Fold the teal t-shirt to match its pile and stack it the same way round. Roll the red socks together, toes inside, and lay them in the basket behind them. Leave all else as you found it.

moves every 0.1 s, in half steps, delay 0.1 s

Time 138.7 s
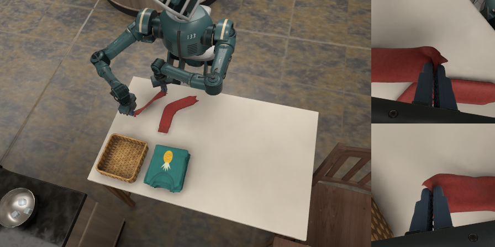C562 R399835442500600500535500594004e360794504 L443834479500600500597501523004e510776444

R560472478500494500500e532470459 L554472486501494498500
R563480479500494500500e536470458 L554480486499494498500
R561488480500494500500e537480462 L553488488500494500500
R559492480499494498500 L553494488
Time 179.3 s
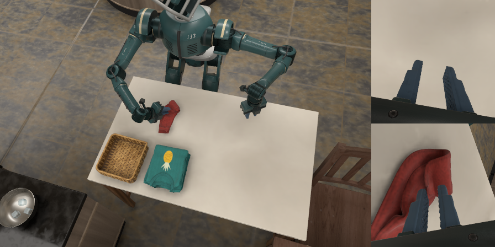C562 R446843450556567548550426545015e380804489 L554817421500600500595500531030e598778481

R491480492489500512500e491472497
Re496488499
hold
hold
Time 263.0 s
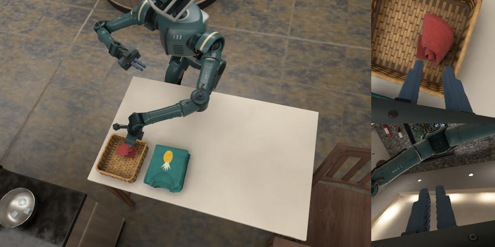C562 R425777472574493433566488574009e351803573 L404820394467594497524512596028e492779424

L494464508497500490500
hold
hold
hold
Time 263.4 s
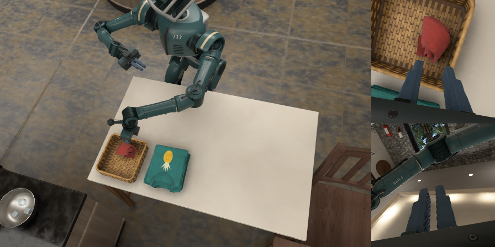C562 R425777472574493433566488574009e351803573 L403814396472596495524512596028e487773426

R500500500500500500540 L527488513496500501540
R500500500500500500540 L554478526492500502540
R502500499500500500540 L568472532488502503540
R500500500500500500540 L567476535488502503538
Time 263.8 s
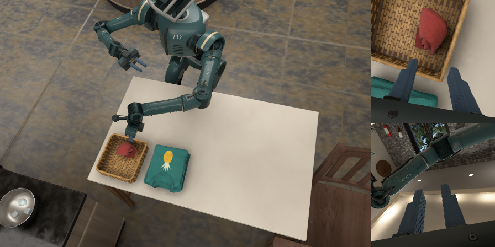C562 R425777472574493433566488574027e351803573 L410811399471595491524516596047e495772424

R498500501500500500540 L565474535490502503500
R500500500500500500539 L565474535492502502500
L567474535490502503500
L567474535490502501500
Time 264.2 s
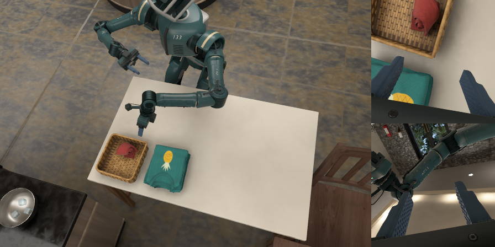C562 R424777472574493433566488574063e351803573 L423806406468594484525524594080e512770422

L567472535490502501500
L565472535490502503500
L567474535490502503500
L567474535492502502500
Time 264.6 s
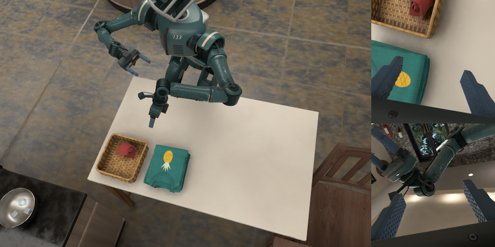C562 R424777472574493433566488574080e351804573 L438800414466591477526532591080e527770424

L565472535492502502500
L565474535490502501500
L564474533490502501500
L562476532492502502500
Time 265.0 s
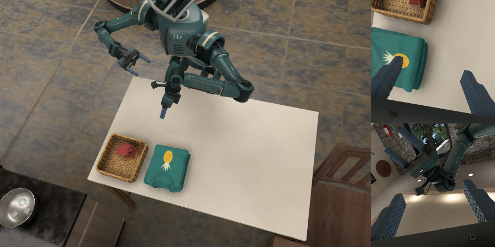C562 R424777472574493433566488574080e351804573 L453794422464588470526540588080e544771430

L539484520494500502500
hold
L500500500
R500500500
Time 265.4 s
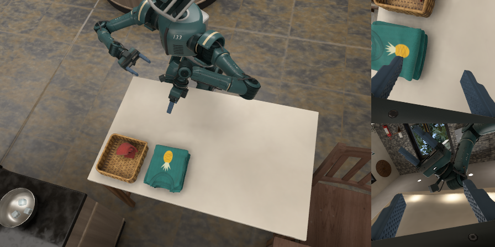C562 R424777472574493433566488574080e351804573 L458792424463587468526543587080e548771432

hold
hold
hold
hold
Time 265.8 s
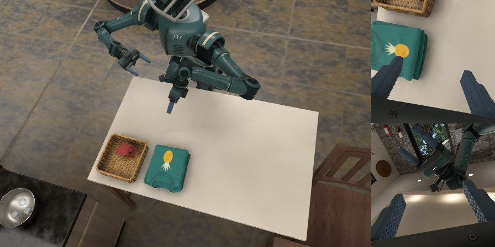C562 R425777472574493433566488574080e351803573 L458792424463587468526543587080e548771432

hold
hold
hold
hold
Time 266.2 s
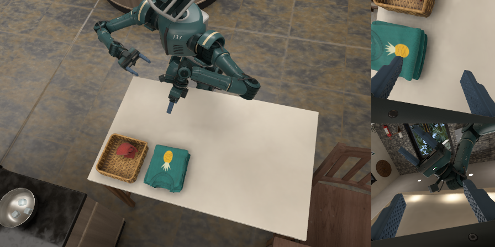C562 R425777472574493433566488574080e351803573 L458792424463587468526543587080e548771432

done
